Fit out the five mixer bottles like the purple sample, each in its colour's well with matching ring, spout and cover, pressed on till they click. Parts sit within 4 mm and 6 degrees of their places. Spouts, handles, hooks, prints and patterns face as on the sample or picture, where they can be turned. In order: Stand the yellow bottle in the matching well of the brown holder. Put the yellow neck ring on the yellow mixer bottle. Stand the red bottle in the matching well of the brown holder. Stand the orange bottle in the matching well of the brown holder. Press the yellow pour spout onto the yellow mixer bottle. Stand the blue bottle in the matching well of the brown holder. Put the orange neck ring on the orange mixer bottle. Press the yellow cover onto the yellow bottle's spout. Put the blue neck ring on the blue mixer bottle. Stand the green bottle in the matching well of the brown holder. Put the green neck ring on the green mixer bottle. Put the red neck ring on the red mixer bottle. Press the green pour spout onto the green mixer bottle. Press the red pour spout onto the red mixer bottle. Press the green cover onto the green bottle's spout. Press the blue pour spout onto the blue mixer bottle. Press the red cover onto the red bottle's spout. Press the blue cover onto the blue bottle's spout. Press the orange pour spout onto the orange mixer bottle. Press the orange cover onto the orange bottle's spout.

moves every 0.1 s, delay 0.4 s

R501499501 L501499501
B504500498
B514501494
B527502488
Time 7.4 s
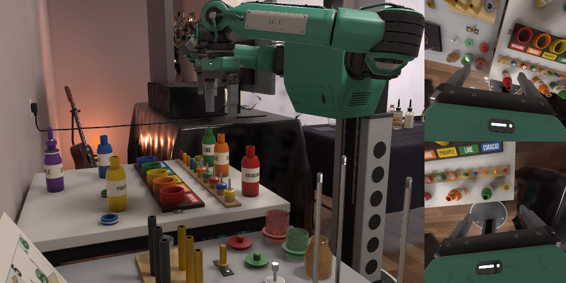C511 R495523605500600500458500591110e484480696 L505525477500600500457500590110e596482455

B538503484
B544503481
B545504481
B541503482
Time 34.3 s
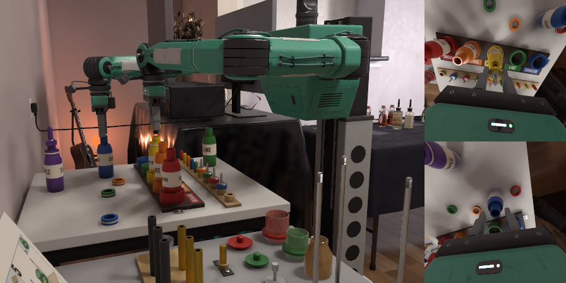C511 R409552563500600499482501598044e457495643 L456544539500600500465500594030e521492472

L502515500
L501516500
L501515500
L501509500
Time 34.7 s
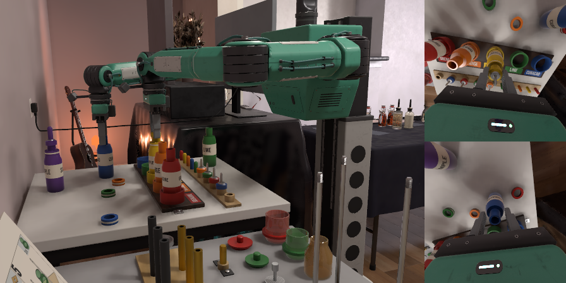C511 R409557563500600499482501598044e457497643 L456549539500600500465499593030e521495472

L501503500
L502502500
L502502500
hold
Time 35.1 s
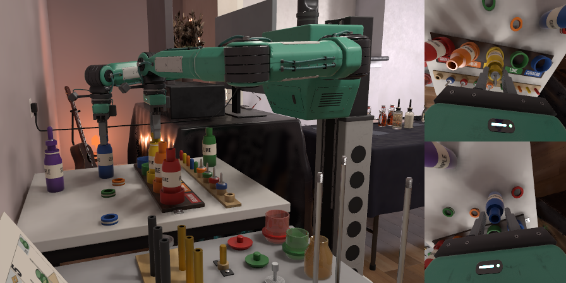C511 R409557563500600499482501598044e457497643 L456550539499600500465499593030e521495472

hold
R501499500500500500460 L501502500500500500528
R501499500500500500460
R501499500500500500469 L501500500
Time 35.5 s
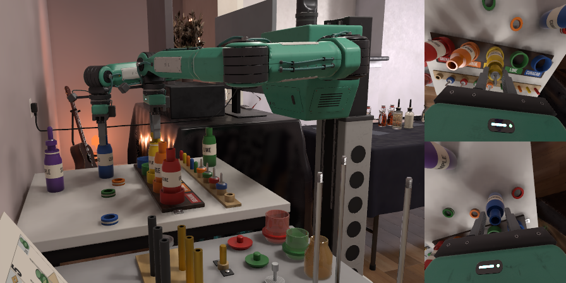C511 R409558563500600499482501598044e457498643 L456550539500600500465499594030e521495472

hold
R502498501
R502493501
R504487503
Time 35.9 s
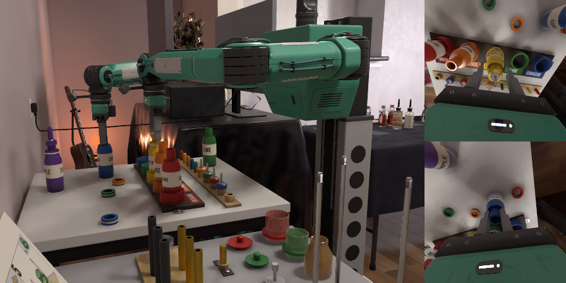C511 R409557563500600499482501598023e457497643 L456551539499600500465500594058e521496472

R512478508500498500500
R521472514500496500500 L502498500
R529473520500495500500 L502491501e498494502
R534479524500494500500 L499484501e497490503
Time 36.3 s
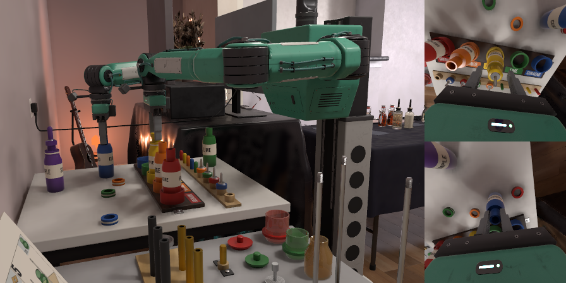C511 R409557563500600499482501598023e457497643 L456550539499600500465499593058e521496472

R538485526501493500500 L489475502
R539490526501493499500 L478472502
R537495525500493499500 L467492503
R534498523500493499500 L460518503
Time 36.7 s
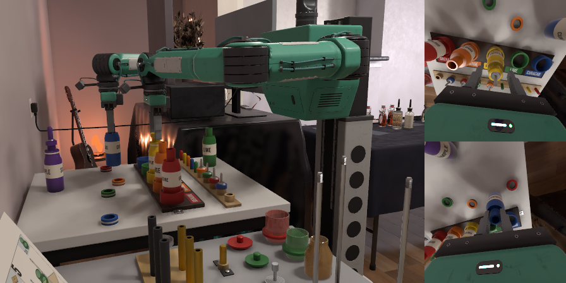C511 R416547568499600499477501597023e456492653 L456549539499600500465499593058e522494472

R527501518500495499500 L461537503
R518501511500497499500 L466544503e485521529
R509500505 L472549502e487523528
L476551501e487526529
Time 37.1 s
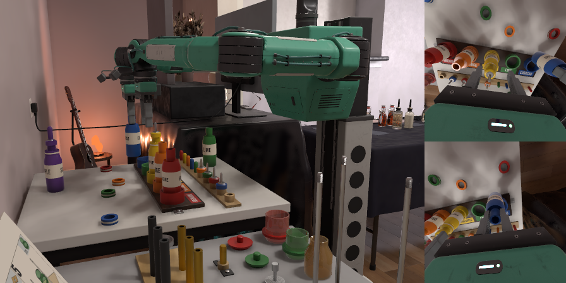C511 R432543579499600500468500595023e458491668 L447541539499600501465499593058e518490478

L481552501e490528527
L484547501
L490536501
L495523500
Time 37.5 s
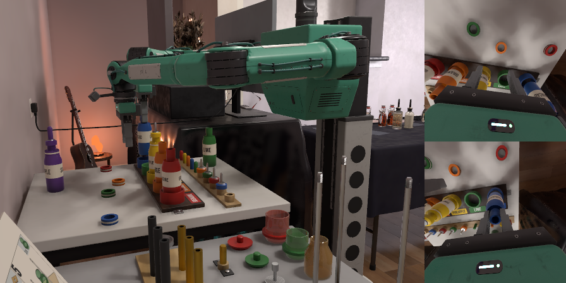C511 R439543585500600499463501593023e459491675 L432558540500600500464500593058e511498489

L499510500
hold
hold
hold
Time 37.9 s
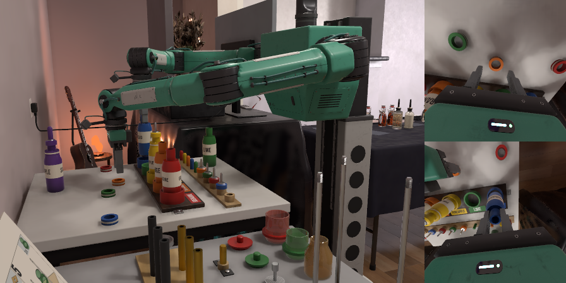C511 R439543585500600499463501593023e459491675 L425577541500600500465500593058e508508499

hold
R501507499501501501500 L501506499
R501515499501502501500 L501514499
R501521499500502500500e499507497 L501517499
R501521500 L502514499
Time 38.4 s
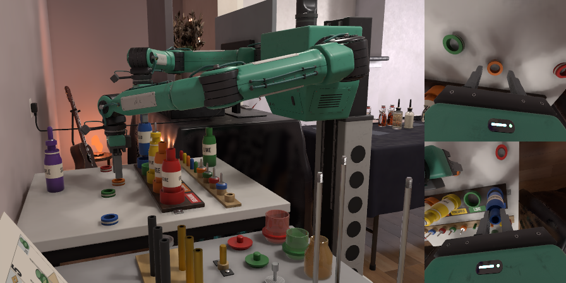C511 R439543585500600499463501593023e459491675 L424580541499600500465500594058e508510500

R501517500 L502507500
R501511500 L502501500500500500500
R501505500
hold
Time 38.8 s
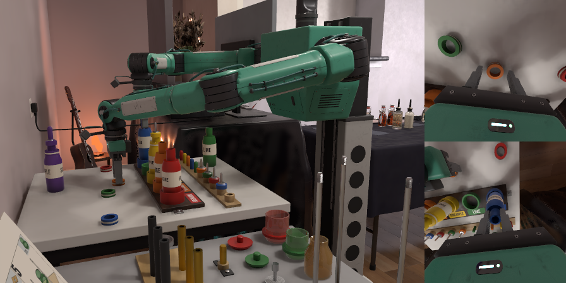C511 R439549585500600500465500593023e459493675 L424585540499600500465500594058e508513501

R502500499 L501499500
hold
R502500499500500500514 L501499500500500500460
L502499500500500500460
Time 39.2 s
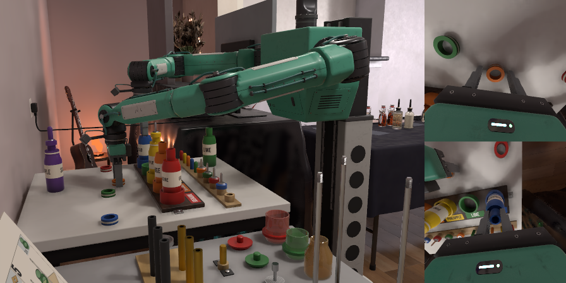C511 R439555585500600500465500594023e459496675 L424587540500600500465500594058e508514501

R501500500 L502499500500500500460
L501499499500500500490
R501498500 L501498499500500500490
R502493499 L502492499500500500490
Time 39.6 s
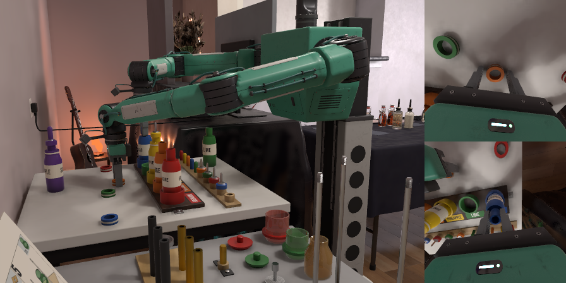C511 R439555585500600500465500594024e459496675 L424587540500600500465500594043e508514502

R503485500 L503484499e500491498
R508475502 L507472496e501483490
R515472505 L512461492
R527487510 L519457488
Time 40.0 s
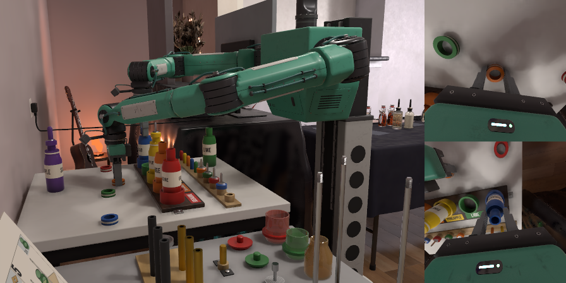C511 R439555585500600500465500594037e459496675 L424587540500600500465500594038e508514502

R537508514 L523456486
R539523516 L527458484
R538529515 L529461482e517481467
R535532514 L532464480e520481466
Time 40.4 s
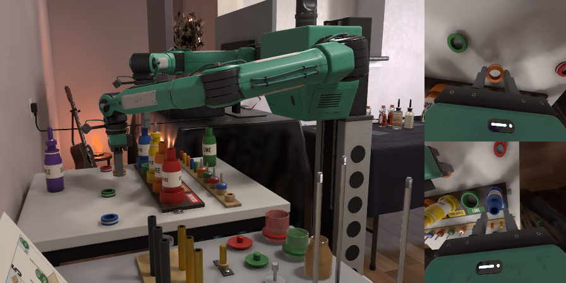C511 R442547586500600500465500594037e460492677 L426577539500600500465500594038e509508496

R534533513 L534466478e520483468
R531533512e504513505 L537470477e524487467
R528531511e505518507 L538474476e526489466
R520523508e504515505 L539481475
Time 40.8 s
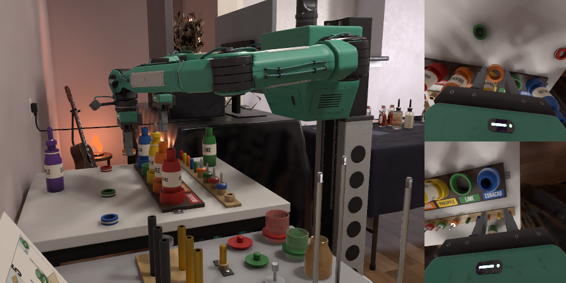C511 R457554592500600500465500594037e462495684 L437560533499600500465500594038e515499482

R514517505 L538489476
R506507502 L529496482
L518500488
L509502495
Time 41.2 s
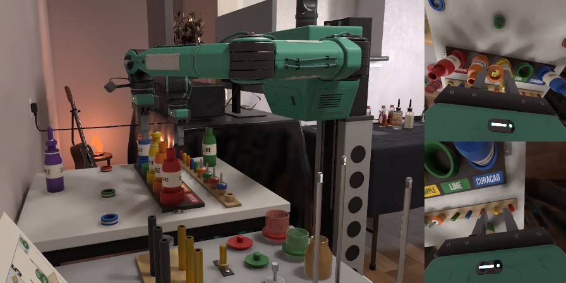C511 R469568598500600500465500594037e464502689 L451547524499600500465500594038e526493467

hold
hold
hold
R501509500 L501505500
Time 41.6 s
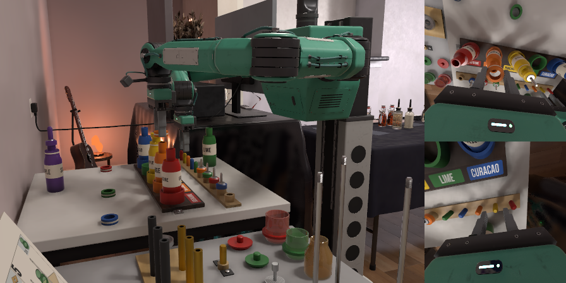C511 R473573599500600500465500594037e465505690 L463544516500600500465500593038e536492458

R501518500 L500511500
R501522500 L500515500
R500519500 L500514500
R501511500 L501515500
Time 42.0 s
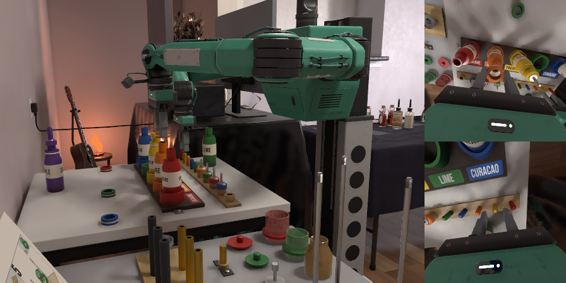C511 R473573599500600500465500594037e465505690 L464545516500600500465500593038e536492457

L502515500
L502512500e499503501
L501508500
L501504500
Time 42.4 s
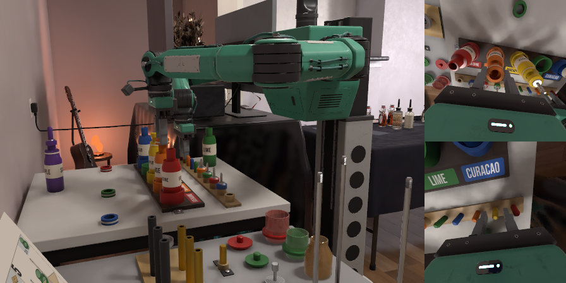C511 R472581599500600500465500594037e465509689 L464550516500600500464500593038e536495457

hold
L501500500
hold
R501500500500501500463 L501500500500500500520
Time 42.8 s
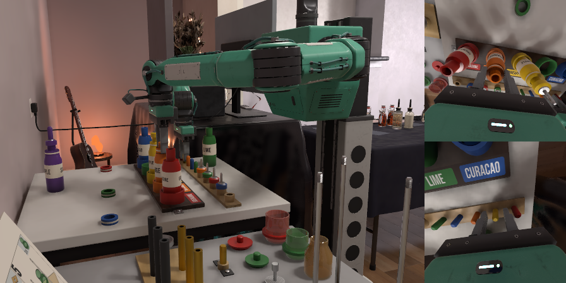C511 R473582599500600500465500594037e465509689 L464556516500600500465500593038e536497457

hold
hold
hold
R501498500 L501498500
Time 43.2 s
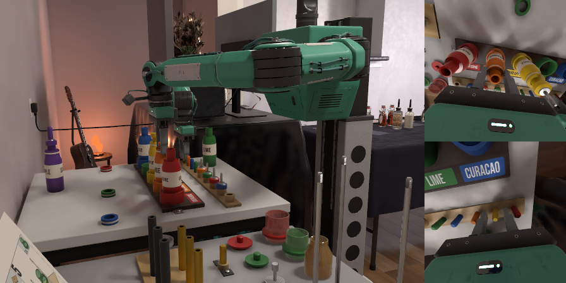C511 R473582599500600500465500594037e465509689 L464556516500600500465500593042e536497457

R501492500 L501491500
R500484499 L500483499
R498472492 L497472492
R496463484 L492468482
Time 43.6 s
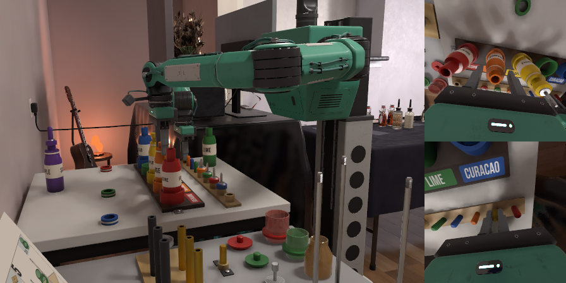C511 R473582599500600500466500594013e465509689 L464556516500600500465500593058e536497457

R493459473 L485485469
R491460467e487481469 L479509459
R490461463e487479464 L477527455
R490462462 L478531456e501513500
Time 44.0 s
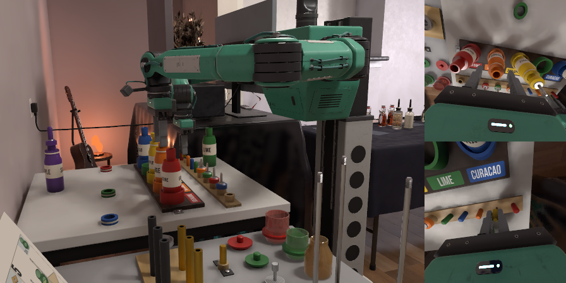C511 R472574597500600500466500594013e465507689 L463548514500600500465500594058e536495457

R490463462 L480534459e497513503
R490465462 L480533460
R489467460 L480536461
R488468459 L479536461
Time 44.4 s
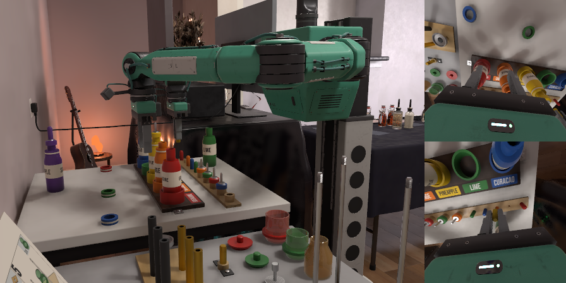C511 R468557583500600500466500594013e460499677 L454553497501600501464500593058e538495456

R488469457 L480534462
R488473457 L482530466
R489477457 L487523475
R489482460 L492514485
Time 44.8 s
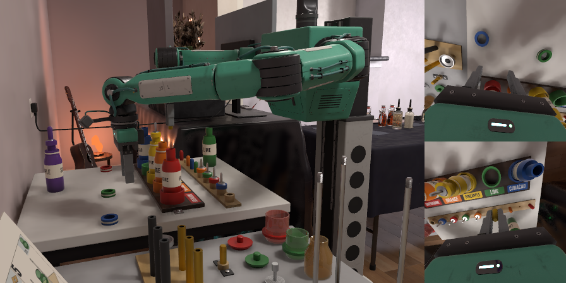C511 R463543566500600500466500594013e457491660 L446568479501600500464500593058e536501457

R492489470 L496506494
R495495481
R498498492
R499499498 L501498502
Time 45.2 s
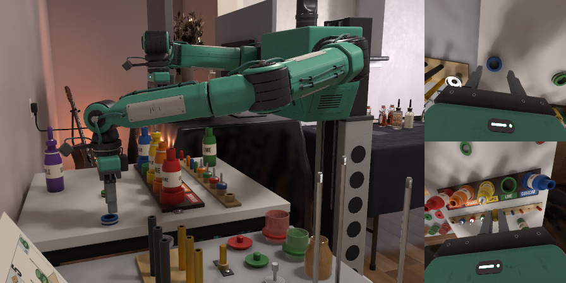C511 R458532547501600500466500594013e457485642 L439579466501600500465500593058e532508463

hold
hold
R501500502
hold
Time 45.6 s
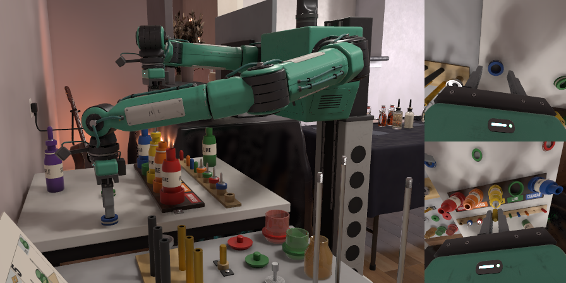C511 R456530540500600500466500594013e459484632 L438580465500600500465500594058e531509464

L501498502
hold
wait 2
R501505501 L501506501
R501511501 L500513502
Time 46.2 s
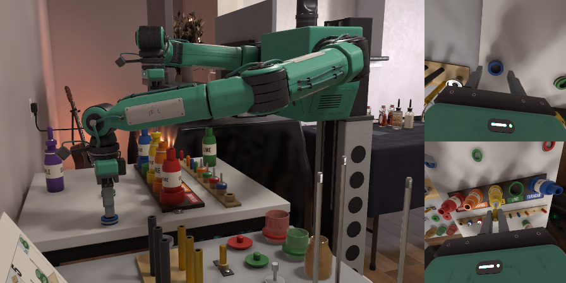C511 R456530540500600500466500594013e459484632 L438580465500600500465500593058e531509464

R501516501 L501516502e495507508
R500516501 L501513501
R501516502 L501507501
R501515502
R501513501
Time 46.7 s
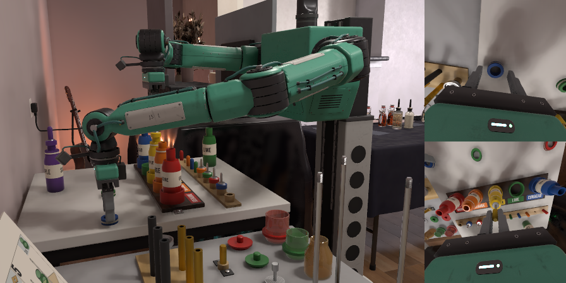C511 R456534540500600500466500594013e459485632 L438584465500600500465500594058e530510464

R501512501
R502511501
R501515501
R501516501
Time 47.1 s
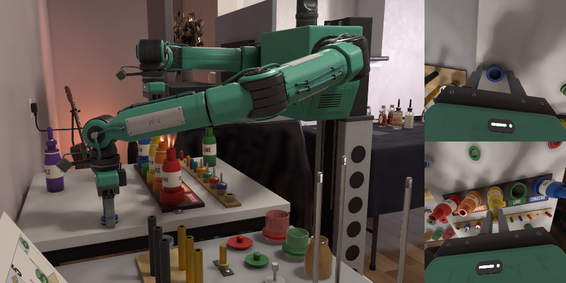C511 R456540540500600500466500594013e458489632 L438587465500600500465500594058e530512465

hold
R501508500
R501502500
R501497500
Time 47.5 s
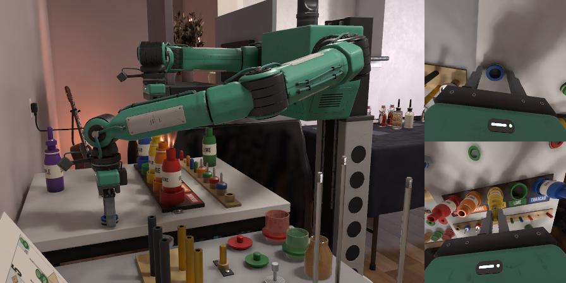C511 R456541540499600499466500594013e458489633 L439587466500600500465500594058e530512466

R502493501
R502492502
hold
hold
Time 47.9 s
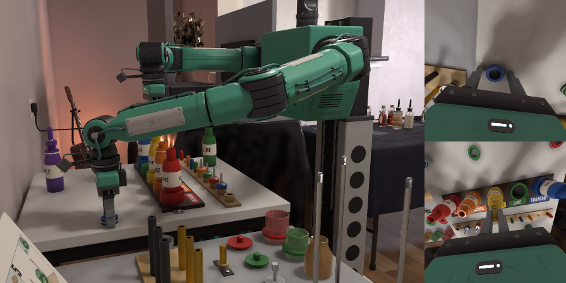C511 R456541540500600500466500594013e458490632 L438587465500600500465500594058e530512466

hold
hold
hold
hold
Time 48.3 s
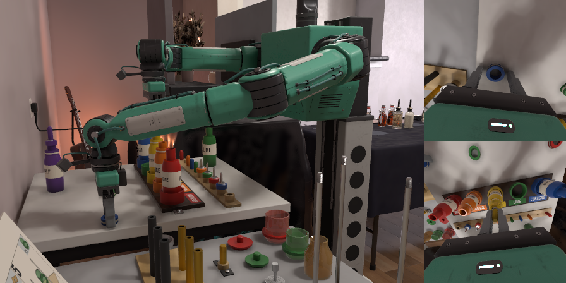C511 R456540540500600500466500594013e458489632 L438587465500600500465500593058e530512465

hold
hold
R501503502
R501506502
R501505502
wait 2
R500500501500500500531 L501499501500500500460
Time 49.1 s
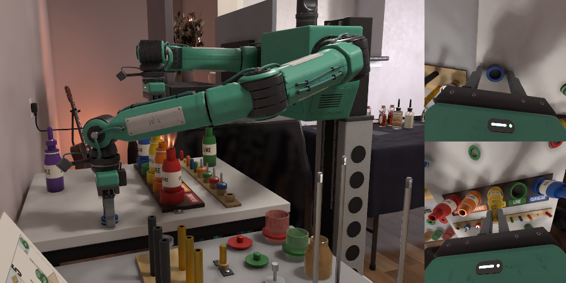C511 R456541540500600500466500594013e458489633 L438587465500600500465500594058e530512465

L501499501500500500460
L501499501500500500460
L501498501500500501490
R501495501 L501494502500500501490
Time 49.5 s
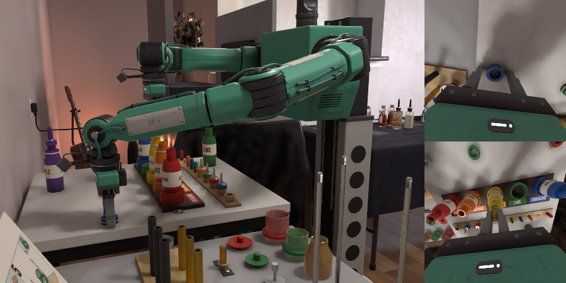C511 R456541540500600500466500594015e458489633 L438587465500600500465500594058e530512465

R501489501 L501488505500500500490
R504480504500498500500 L501479515
R508472511500496500500 L501470528
R515476521500493500500 L501466541
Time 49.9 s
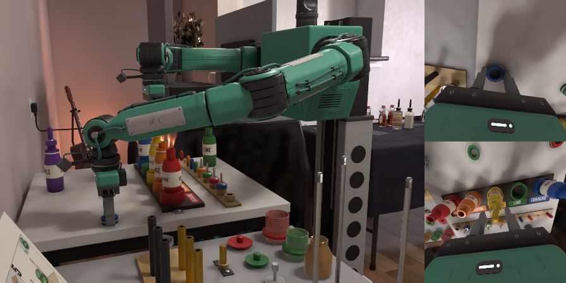C511 R456542540500600500466500594044e458490633 L438587465500600500465500594038e530512465

R522494532500490500500 L502468549e491486506
R527510539500487500500 L502473553e489487509
R529517541500486500500 L502476555e487489512
R530518540500486500500 L502478555
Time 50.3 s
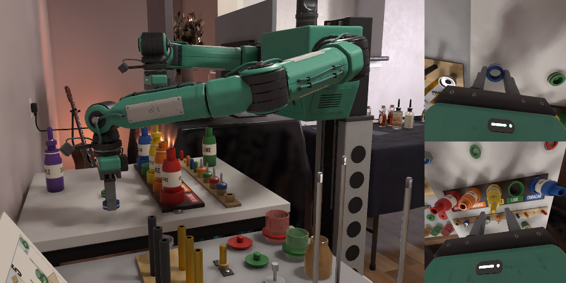C511 R458533542500600500462500592044e458486634 L438578473500600500465500594038e531508464

R530518540500486499500 L502479555
R529516540500485499500 L502480556
R530515541500485500500 L502481556e482493522
R530513541501486500500 L502482556e480491525
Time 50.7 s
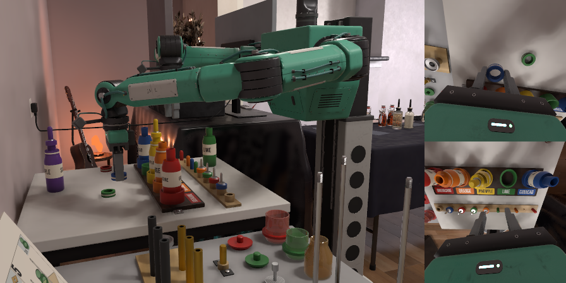C511 R467536556499600500448500585044e457487648 L438568492500600500465500594038e528502466

R531512541501486500500 L503482556
R530509540501485499500 L503483556
R529506538500486499500e508502530 L502484555
R524505532500489500500 L502485556
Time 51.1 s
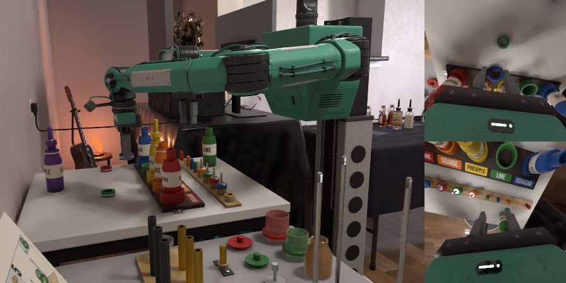C511 R481544575499600499429500570044e457492662 L438559518500600500464500593038e521500473

R517503522500492500500 L502485556
R510501512 L502487556
R505499504501498500500 L502486556e483493540
L503488555e485493541
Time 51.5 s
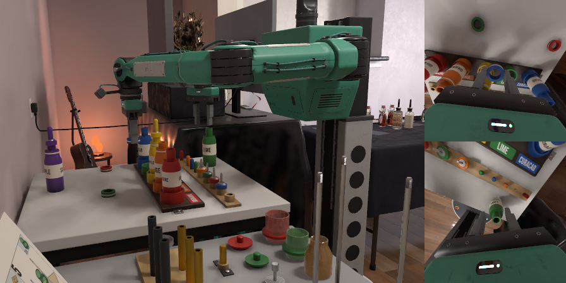C511 R493548592500600500416500555044e460494676 L438552542500600500464500593038e514496484

L503489553e487495542
L503491545e491496536
L502496531
L502499517
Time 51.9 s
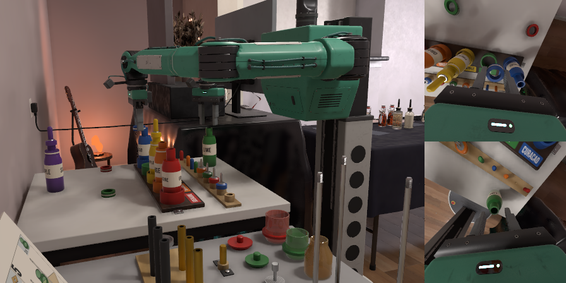C511 R496549596499600500413499549044e461495681 L438547566500600500464500593038e506494499

L501499506
hold
hold
hold
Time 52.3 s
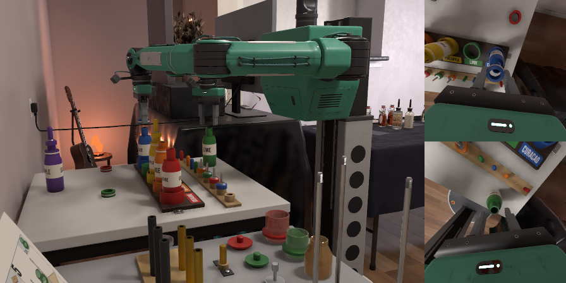C511 R496549596499600500413499549044e461495681 L439544583500600500465500594038e502491514

hold
L502499499
R501500498 L502499498
L502499497
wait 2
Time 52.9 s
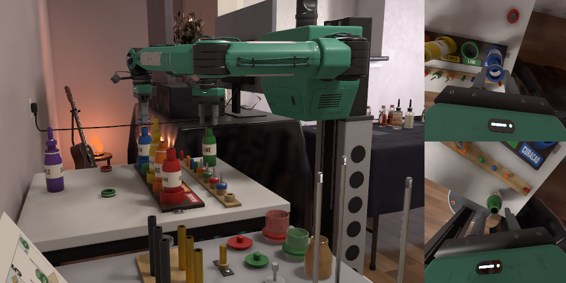C511 R496549596499600500413499550044e461494681 L438545584500600500465499593038e502492515

hold
R502509499 L502505500
R502518499 L502511500
R502522499 L501515499
